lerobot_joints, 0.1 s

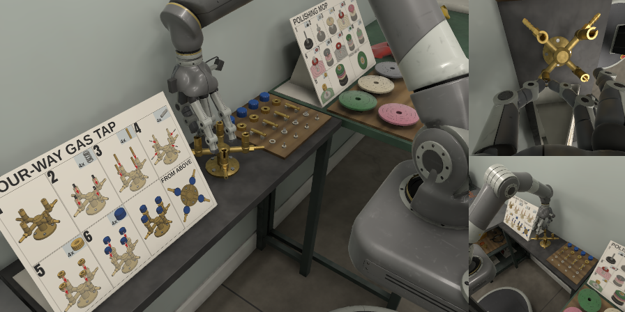R joints 27 40 41 92 -48 73 -171, 633 22 133, -6 1 -100, -99 13 6, 4, tips 0 -15 175, 30 95 176, 0 13 178, -30 95 176. Torso joints 700. Base. Camera 8 666 727, 49 -62 -61, -79 -62 0
{"j1.pos": 26.7, "j2.pos": 40.3, "j3.pos": 40.7, "j4.pos": 91.7, "j5.pos": -47.8, "j6.pos": 73.4, "j7.pos": -171.2, "grip.pos": 3, "thumb_x.pos": 0.0, "thumb_y.pos": -15.0, "thumb_z.pos": 175.4, "index_x.pos": 30.3, "index_y.pos": 94.8, "index_z.pos": 176.1, "middle_x.pos": 0.0, "middle_y.pos": 12.6, "middle_z.pos": 177.5, "ring_x.pos": -30.3, "ring_y.pos": 94.8, "ring_z.pos": 176.3, "t1.pos": 700.1, "forward.pos": 0.0, "left.pos": 0.0, "turn_left.pos": 0.0}

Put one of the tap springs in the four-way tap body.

{"j1.pos": 26.6, "j2.pos": 40.6, "j3.pos": 40.6, "j4.pos": 91.8, "j5.pos": -47.8, "j6.pos": 73.0, "j7.pos": -170.9, "grip.pos": 0, "thumb_x.pos": 0.0, "thumb_y.pos": -9.6, "thumb_z.pos": 173.6, "index_x.pos": 30.3, "index_y.pos": 94.5, "index_z.pos": 176.2, "middle_x.pos": 0.0, "middle_y.pos": 4.6, "middle_z.pos": 173.8, "ring_x.pos": -30.3, "ring_y.pos": 94.7, "ring_z.pos": 176.4, "t1.pos": 700.1, "forward.pos": -0.1, "left.pos": 0.0, "turn_left.pos": 0.0}
